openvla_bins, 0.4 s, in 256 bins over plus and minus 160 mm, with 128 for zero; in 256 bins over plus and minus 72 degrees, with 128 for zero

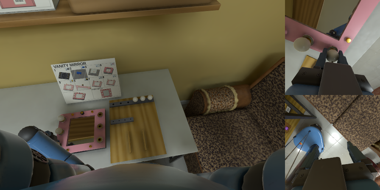R 511 493 595, 0 54 84, 90 37 -24, 94. L -509 298 776, 0 54 84, 39 77 -50, 37. Base. Camera 884, 0 -54 -84

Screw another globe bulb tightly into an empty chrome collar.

128 128 128 128 128 128 255 129 128 128 128 129 129 143 128 128 128
